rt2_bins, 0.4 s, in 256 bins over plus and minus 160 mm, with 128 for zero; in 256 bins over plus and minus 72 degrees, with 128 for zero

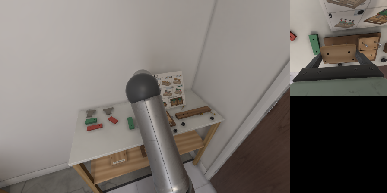R 588 -69 108, 0 0 -100, -1 -100 0, 103. Base. Camera 16 123 678, 77 -25 -59, -31 -95 0

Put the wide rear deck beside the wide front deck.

0 128 125 127 128 128 128 42 128 128 128
